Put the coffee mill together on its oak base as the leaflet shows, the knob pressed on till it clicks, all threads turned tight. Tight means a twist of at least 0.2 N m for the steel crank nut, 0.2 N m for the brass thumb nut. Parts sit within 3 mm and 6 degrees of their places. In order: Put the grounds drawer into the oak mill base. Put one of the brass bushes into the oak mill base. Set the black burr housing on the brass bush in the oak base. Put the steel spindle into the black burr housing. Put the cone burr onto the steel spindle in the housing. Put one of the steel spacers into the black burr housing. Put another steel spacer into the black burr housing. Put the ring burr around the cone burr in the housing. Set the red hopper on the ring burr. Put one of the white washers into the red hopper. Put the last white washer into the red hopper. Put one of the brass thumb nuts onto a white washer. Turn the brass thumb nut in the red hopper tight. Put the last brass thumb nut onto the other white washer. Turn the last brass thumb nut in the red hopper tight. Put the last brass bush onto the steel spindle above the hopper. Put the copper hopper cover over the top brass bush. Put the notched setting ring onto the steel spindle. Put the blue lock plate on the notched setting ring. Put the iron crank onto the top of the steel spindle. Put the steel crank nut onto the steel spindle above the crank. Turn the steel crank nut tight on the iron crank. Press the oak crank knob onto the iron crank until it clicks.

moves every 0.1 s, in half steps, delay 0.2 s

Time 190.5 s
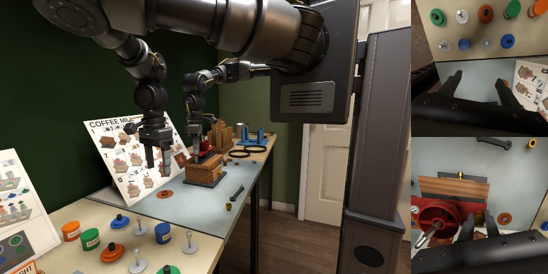C511 R488555449500600500488500401023e530466487 L461550386500600500427500568076e451455332

R500500500500504500510
hold
hold
hold
R500492500
R500476500
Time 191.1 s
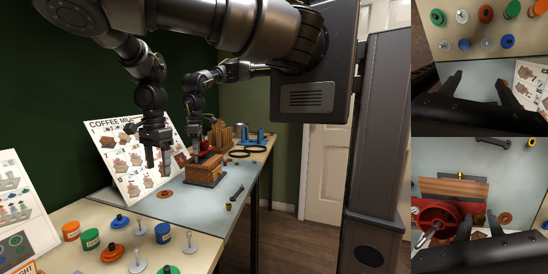C511 R487555449500600500486500401033e530466487 L461550386500600500427500568076e451455332

R516458493500484500500e506452506
R546448478500454500500e511426509
R576456471500432500505e516430516
R598480472500426500500
R602506498498424499500
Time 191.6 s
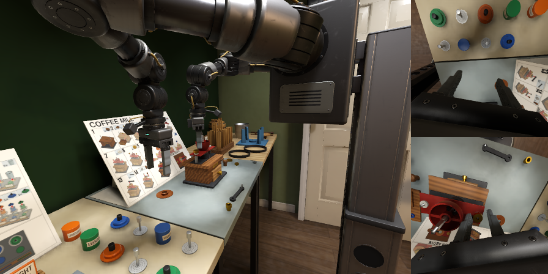C511 R493547446499600500507500400033e531457488 L461550386500600500427500568076e451455332

R589522539499424497500
R574532572499424497500
R561536590498424499500
R552536596498424499500e546506579
R549534597500424500500
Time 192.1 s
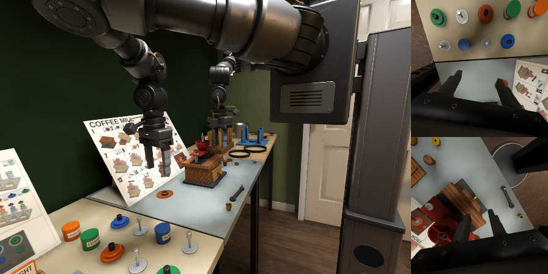C511 R515550453500600500568500427038e537452500 L461550386500600500427500568076e451455332

R548532596502424501500
R549534597500424500500
R547534598501424498500
R547534598501424498500e564510564
R546538595500424500500
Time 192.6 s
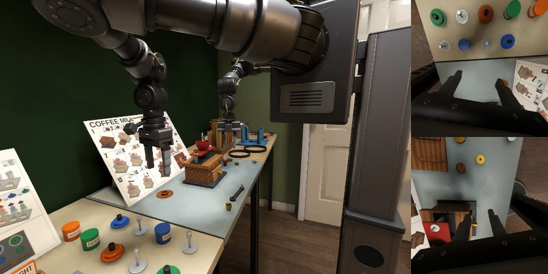C511 R528559478500600499599500487038e552455521 L461550386500600500427500568076e451455332

R546544590500424500500e574540563
R539560579502424501500e574568560
R530580562502424501500e556582543
R519586542500440500500
R508574518500470500500
